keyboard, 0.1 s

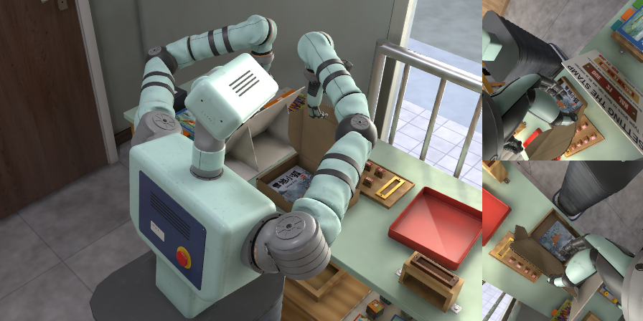R 240 817 1231, 56 69 46, -53 73 -44, 41, tips 12 12 104, 18 66 105, 3 67 105. L 80 842 1347, 48 78 40, 46 -61 64, 37, tips 13 -14 104, 17 -64 105, 3 -64 106. Base. Camera 1139, 0 63 77, 100 0 0

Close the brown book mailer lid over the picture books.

R> d4 f10 w7 i1 q1 l1 L> d1 f1 w2 i1 e3 j1 x1
